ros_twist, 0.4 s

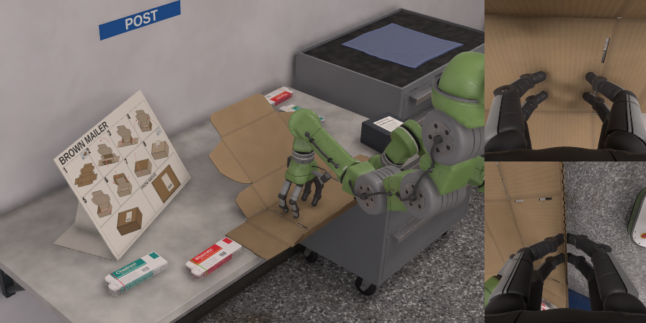R 442 -43 55, 47 -1 -88, -88 1 -47, 0, tips 18 -7 145, 18 6 146, -18 6 146, -18 -6 146. L 570 69 17, 1 0 -100, 0 100 0, 60, tips 19 39 147, 18 -37 146, -18 -38 146, -18 39 146. Base. Camera -488 1392 1161, 60 -62 -51, -72 -70 0

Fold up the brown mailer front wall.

right_twist: {linear: {x: 0.001, y: 0.000, z: -0.001}, angular: {x: 0.00, y: 0.00, z: 0.00}}
right_gripper: {position: 0.000}
right_thumb: {thumb_x: 0.000, thumb_y: -0.056, thumb_z: 0.033}
right_index: {index_x: 0.000, index_y: 0.083, index_z: 0.055}
right_middle: {middle_x: 0.000, middle_y: 0.087, middle_z: 0.057}
right_ring: {ring_x: 0.000, ring_y: -0.085, ring_z: 0.056}
left_twist: {linear: {x: 0.001, y: 0.000, z: -0.001}, angular: {x: 0.00, y: 0.00, z: 0.00}}
left_gripper: {position: 0.060}
left_thumb: {thumb_x: 0.000, thumb_y: 0.000, thumb_z: 0.000}
left_index: {index_x: 0.000, index_y: 0.000, index_z: 0.000}
left_middle: {middle_x: 0.000, middle_y: 0.000, middle_z: 0.000}
left_ring: {ring_x: 0.000, ring_y: 0.000, ring_z: 0.000}
cmd_vel: {linear: {x: 0.000, y: 0.000}, angular: {z: 0.000}}
